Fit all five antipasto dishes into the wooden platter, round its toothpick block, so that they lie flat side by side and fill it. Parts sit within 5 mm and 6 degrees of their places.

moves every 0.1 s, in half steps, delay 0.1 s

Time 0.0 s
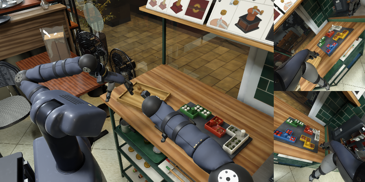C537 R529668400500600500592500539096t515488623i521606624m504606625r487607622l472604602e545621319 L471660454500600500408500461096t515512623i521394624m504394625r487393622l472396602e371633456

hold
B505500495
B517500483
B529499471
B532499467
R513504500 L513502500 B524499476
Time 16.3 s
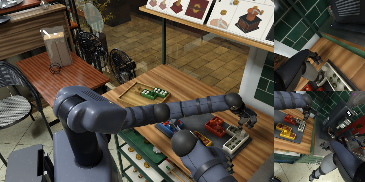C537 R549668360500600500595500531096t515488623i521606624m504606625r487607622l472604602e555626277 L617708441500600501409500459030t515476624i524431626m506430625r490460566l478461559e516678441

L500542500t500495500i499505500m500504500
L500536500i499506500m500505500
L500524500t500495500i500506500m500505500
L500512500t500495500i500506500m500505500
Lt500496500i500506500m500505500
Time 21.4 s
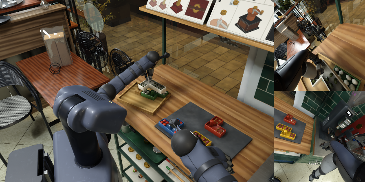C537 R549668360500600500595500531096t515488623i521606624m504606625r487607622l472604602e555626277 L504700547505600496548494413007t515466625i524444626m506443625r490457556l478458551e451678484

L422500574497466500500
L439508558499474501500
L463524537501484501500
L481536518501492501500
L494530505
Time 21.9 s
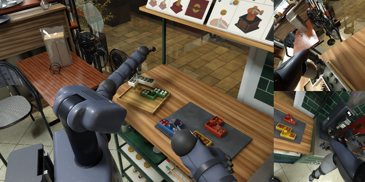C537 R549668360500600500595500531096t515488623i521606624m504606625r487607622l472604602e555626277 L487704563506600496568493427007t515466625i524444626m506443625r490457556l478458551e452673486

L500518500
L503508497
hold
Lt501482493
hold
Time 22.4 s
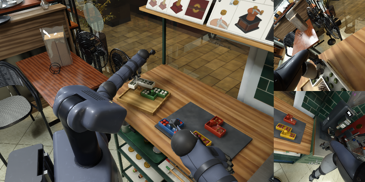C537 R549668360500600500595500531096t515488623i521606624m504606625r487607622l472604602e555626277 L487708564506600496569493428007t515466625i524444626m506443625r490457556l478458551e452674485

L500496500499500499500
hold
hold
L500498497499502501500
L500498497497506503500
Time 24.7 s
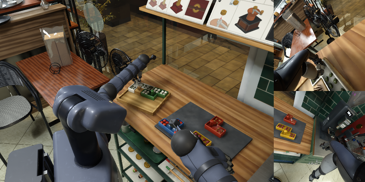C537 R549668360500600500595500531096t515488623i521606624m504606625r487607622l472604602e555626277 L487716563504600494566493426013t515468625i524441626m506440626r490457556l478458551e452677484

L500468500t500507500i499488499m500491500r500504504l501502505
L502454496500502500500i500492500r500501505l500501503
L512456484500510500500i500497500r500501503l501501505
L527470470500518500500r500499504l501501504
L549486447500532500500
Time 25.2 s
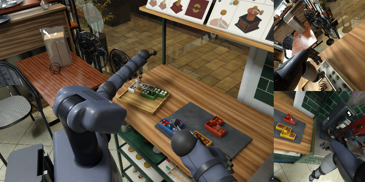C537 R549668360500600500595500531096t515488623i521606624m504606625r487607622l472604602e555626277 L489707561504600494563493422030t514475625i524430626m506431626r490459561l478460556e451675485

L568496427500544500500r500499503l500501502e463510498
L580500413500552497500t501500500r500500502
L588500403500556497500l500500501
L591498401500558497500r500501501
L591500401499558499500r500501501
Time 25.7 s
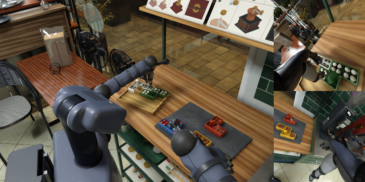C537 R549668360500600500595500531096t515488623i521606624m504606625r487607622l472604602e555626277 L509706540502600494524494403030t515476625i524430626m506431626r490459565l478461559e444678484

L592502402499558499500
L593502401500558497500
L592500402500558497500
L589498402500558497500
L591498401500558497500
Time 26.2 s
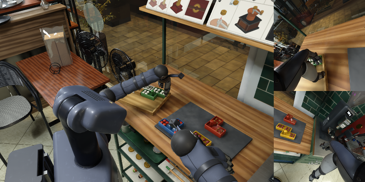C537 R549668360500600500595500531096t515488623i521606624m504606625r487607622l472604602e555626277 L534706514500600495470495405030t515476625i524430626m506431626r490460566l478461559e450684482

L591500401500558497500e549514488
L591500401502558496500
L589500402502558496500
L589500402503558497500
L591500403503558497500
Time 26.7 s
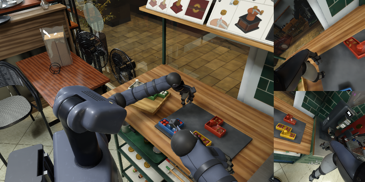C537 R549668360500600500595500531096t515488623i521606624m504606625r487607622l472604602e555626277 L558706487499600496425497434030t515476625i524430626m506431626r490460566l478461559e464688478

L588500403503556497500
L583500407503554497500
L571500421502546496500
L555498439500536497500
L534500463501522499500
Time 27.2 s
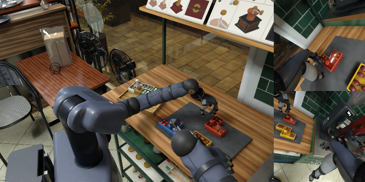C537 R549668360500600500595500531096t515488623i521606624m504606625r487607622l472604602e555626277 L580706464500600500403500476030t515476625i524430626m506431626r490460566l478461559e483690470

L516500482501510499500
L506500495499504499500
hold
hold
hold
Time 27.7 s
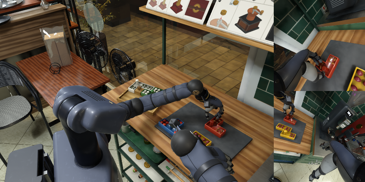C537 R549668360500600500595500531096t515488623i521606624m504606625r487607622l472604602e555626277 L584706460500600500401500484030t515476625i524430626m506431626r490460566l478461559e487690467

L500512500
L499524501
L499536501
L499542501t500495500i500505500m501505500
L500538500t500494500i500506500
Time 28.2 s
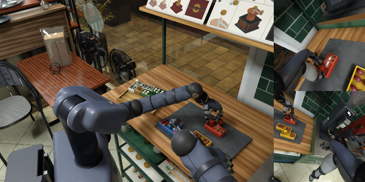C537 R549668360500600500595500531096t515488623i521606624m504606625r487607622l472604602e555626277 L584712460500600500401500484030t515475625i524431626m506431626r490460566l478461559e486692467

L500526500i500506500m500506500
L500512500t500495500i500506500m500506500
Lt500496500i500506500m500506500
Lt500495500i500507500m500506500
Lt500495500i500507500m500506500
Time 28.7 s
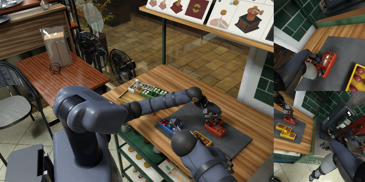C537 R549668360500600500595500531096t515488623i521606624m504606625r487607622l472604602e555626277 L584717461500600500401500484012t515467625i524441626m507440626r490460566l478461559e484694467

Lt500498499i500502499m500502499
Lt500492497i499504497m500504497r500500499l501500499
Lt501485495i498507497m499506496r500500497l501500497
Lt502482494i498509497m499508496
Lr500500497l501500497
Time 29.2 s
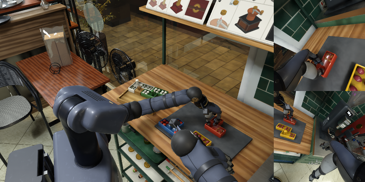C537 R549668360500600500595500531096t515488623i521606624m504606625r487607622l472604602e555626277 L584717460500600500401500484008t515466624i524443625m506442625r490460564l479461557e484694467

Li498509497m500509496r500500497
Ll500500498
L500498500r500500497l500500498
L500492500
L500480500r500499497l500499498
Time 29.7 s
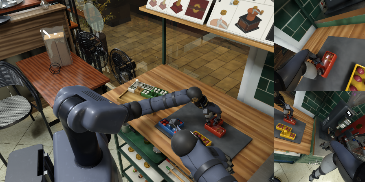C537 R549668360500600500595500531096t515488623i521606624m504606625r487607622l472604602e555626277 L584717461500600500401500484008t515465624i524443626m507442625r490460559l479461554e484694467

L499462499
L499448499
R499500499 L500448500r500499499l500499499
L501458499
L501476499
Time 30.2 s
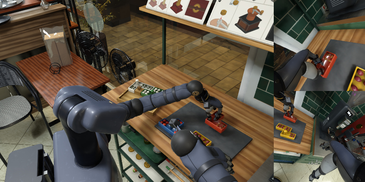C537 R549668360500600500595500531096t515488623i521606624m504606625r487607622l472604602e555626277 L584707461500600500401500484008t516465624i524443626m507442625r490459557l478459552e487690467

L500490500r499499499l500499499
hold
hold
hold
L496494501
L487486507
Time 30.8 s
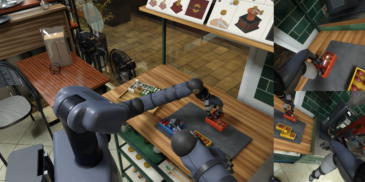C537 R549668360500600500595500531096t515488623i521606624m504606625r487607622l472604602e555626277 L584705461500600500401500484008t516465624i524443626m507442625r490458556l478458551e488689467

L468476518501498499500
L448472532501496499500
L424480548499494499500e430492542
L405490560499494499500
L395496566499494499500
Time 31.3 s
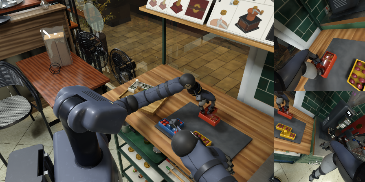C537 R549668360500600500595500531096t515488623i521606624m504606625r487607622l472604602e555626277 L573700467501600500402501482008t516465624i524443626m507442625r490458556l478458551e478688474

L392498566499494499500
L392498566500492500500
L395498563500492500500
L411498554497494500500
L429498544497496500500
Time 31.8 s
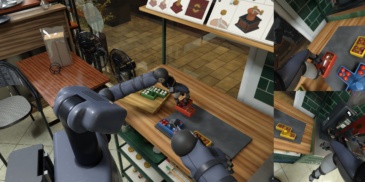C537 R549668360500600500595500531096t515488623i521606624m504606625r487607622l472604602e555626277 L545700484503600500403502475008t516465624i524443626m507442625r490458556l478458551e446682483

L440498538500496500500e415406510
L446498533e418346508
L454496526500498500500e442316496
L462496521e467346484
L462496524499496499500
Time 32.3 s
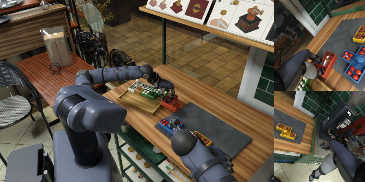C537 R548668360500600500595500531096t515488623i521606624m504606625r487607622l472604602e555626277 L529700494503600499404502472008t516465624i524443626m507442625r490458556l478458551e424650485

L464498525
L461498525500496500500
L439498537500496500500
L411498554499494499500
L395496566500492497500
